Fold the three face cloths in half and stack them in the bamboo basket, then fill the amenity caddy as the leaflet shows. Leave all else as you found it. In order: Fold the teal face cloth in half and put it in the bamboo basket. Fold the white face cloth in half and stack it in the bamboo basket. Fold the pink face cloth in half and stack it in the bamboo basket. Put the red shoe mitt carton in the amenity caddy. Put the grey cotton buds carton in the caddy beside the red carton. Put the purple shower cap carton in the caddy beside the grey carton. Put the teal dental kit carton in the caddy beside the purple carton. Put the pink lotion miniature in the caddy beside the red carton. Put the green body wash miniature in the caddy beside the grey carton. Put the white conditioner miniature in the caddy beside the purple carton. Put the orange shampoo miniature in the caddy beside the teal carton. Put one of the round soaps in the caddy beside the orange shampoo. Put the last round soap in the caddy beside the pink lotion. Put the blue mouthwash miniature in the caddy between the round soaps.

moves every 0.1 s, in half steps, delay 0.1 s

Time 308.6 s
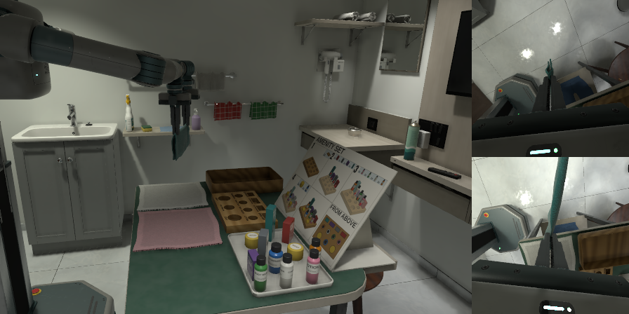C516 R442580615500600500600500492004e435509530 L446580664500600500600500492004e369504701

R468496502500490500500 L448496503500490500500
R460496504500486500500 L438498505500486500500
R458498507500484500500 L429498505500484500500
R455498507500484500500 L427500505500484500500
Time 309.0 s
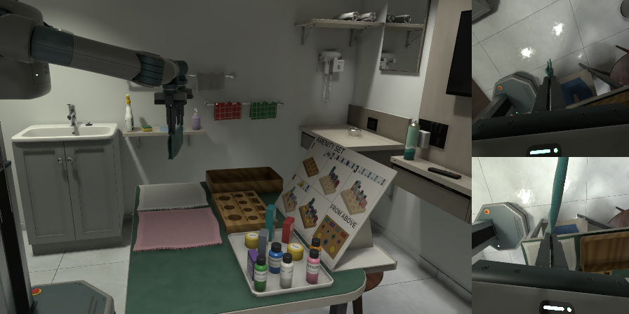C516 R436580616501600500600499499004e434509531 L437580666501600500600499499004e361504706

R456498505499484501500 L427498505500484503500
R456498505499482501500 L427498505500484503500
R456498505499482501500 L427498505500482503500
R458498507500482500500 L427498505500482500500
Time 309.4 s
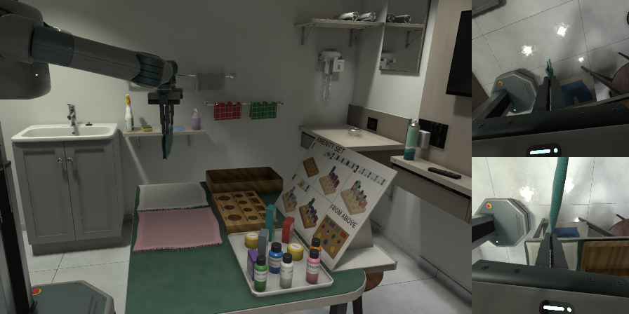C516 R429580618500600500600500509004e433510533 L424580667500600500600500509004e352503711

R458498507501484501500 L429498505500484500500
R462498505501486501500 L438498505500486500500
R468498502500488500500 L448498503499488501500
R476498502500490500500 L460498501499490501500
